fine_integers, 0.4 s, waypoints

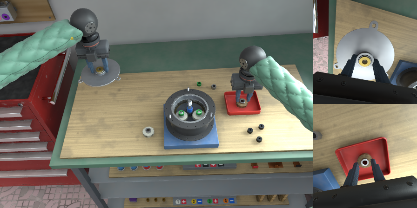R 749 -563 54, 0 0 -100, -14 -99 0, 32. L 857 -19 210, 0 0 -100, -11 -99 0, 43. Camera 57 -214 930, 64 0 -77, -10 -99 -8
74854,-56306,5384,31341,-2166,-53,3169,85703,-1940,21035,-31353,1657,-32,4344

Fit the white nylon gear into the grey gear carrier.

73728,-50573,14495,30762,-6308,31,3169,85684,-1919,21154,-31345,1663,-41,3349
